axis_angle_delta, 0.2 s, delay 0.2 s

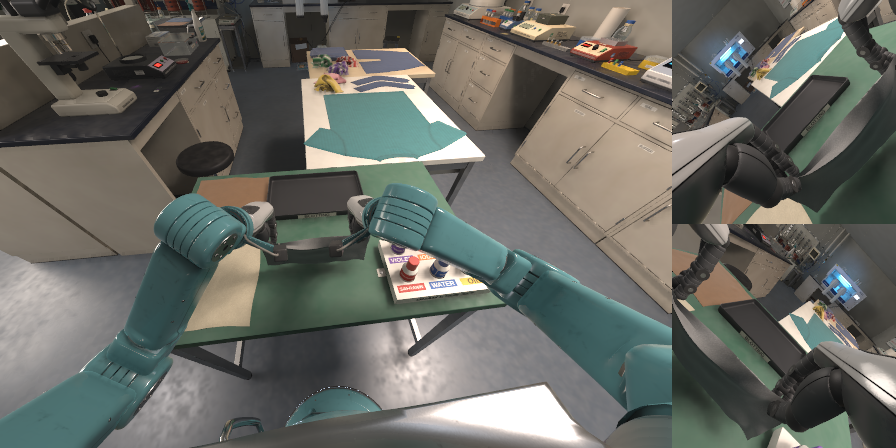R 446 -99 939, 8 -1 -100, 100 5 8, 0, tips 16 37 124, 21 52 126, 4 53 124. L 455 92 940, 8 0 -100, -98 16 -8, 1, tips 16 -37 124, 22 -52 126, 4 -54 124. Base. Head -8 50. Camera 154 -11 1334, 64 -9 -77, -14 -99 0

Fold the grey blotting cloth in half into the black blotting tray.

right position: 0.1 0.0 0.1; gripper: 0.0; thumb: 0.2 1.6 -0.6; index: -0.1 -1.2 -0.5; middle: 0.0 -0.3 -0.2
left position: 0.0 0.0 0.1; rotation: -0.68 -0.18 -0.71 0.1; gripper: 0.0; thumb: 0.1 -1.5 -0.5; index: -0.2 1.4 -0.6; middle: 0.0 0.4 -0.2
head: -0.1 0.0
